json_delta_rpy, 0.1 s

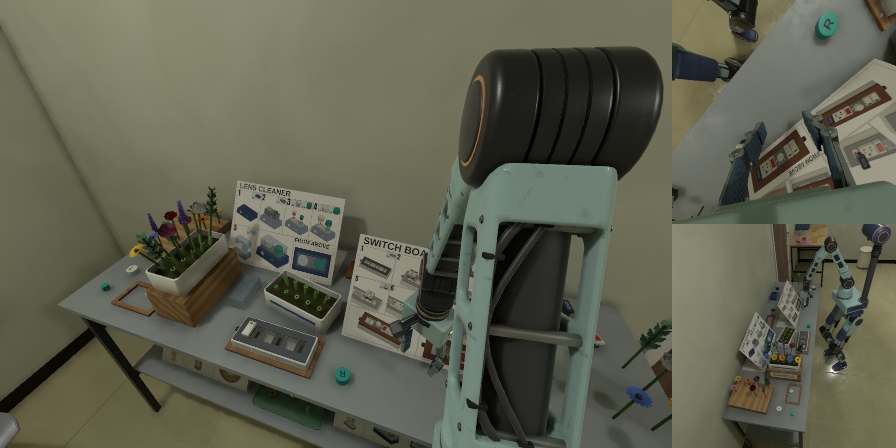R 367 -124 891, 4 -4 -100, 84 55 1, 65. Base. Camera 8 122 1536, 81 -11 -57, -14 -99 0

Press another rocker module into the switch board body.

{"arm": {"position": {"x": -9.5, "y": -21.0, "z": -1.5}, "rotation": {"roll": 0.5, "pitch": 0.4, "yaw": -1.5}}}
